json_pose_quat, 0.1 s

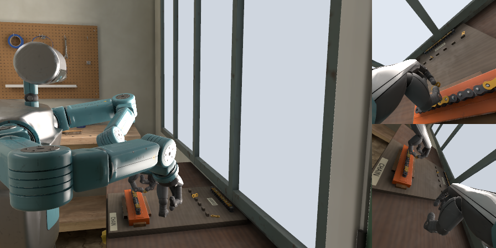R 469 -241 90, 0 0 -100, 58 82 0, 12, tips 18 28 106, 17 66 108, 6 43 74. L 435 29 59, 3 1 -100, -96 -28 -3, 0, tips 18 -35 106, 19 -55 108, 7 -44 64. Base. Camera 310 -1067 445, 24 96 -13, 97 -24 1
{"right": {"position": [0.469, -0.241, 0.090], "rotation": [0.002, -0.303, -0.953, 0.000], "gripper": 0.012, "thumb": [0.018, 0.028, 0.106], "index": [0.017, 0.066, 0.108], "middle": [0.006, 0.043, 0.074]}, "left": {"position": [0.435, 0.029, 0.059], "rotation": [0.013, -0.801, 0.598, -0.007], "gripper": 0.000, "thumb": [0.018, -0.035, 0.106], "index": [0.019, -0.055, 0.108], "middle": [0.007, -0.044, 0.064]}, "base": [0.000, 0.000, 0.000]}

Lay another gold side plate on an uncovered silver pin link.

{"right": {"thumb": [0.018, 0.027, 0.106]}, "left": {"position": [0.411, -0.003, 0.065], "rotation": [0.012, -0.732, 0.682, -0.008], "thumb": [0.018, -0.038, 0.104], "index": [0.020, -0.052, 0.106]}}
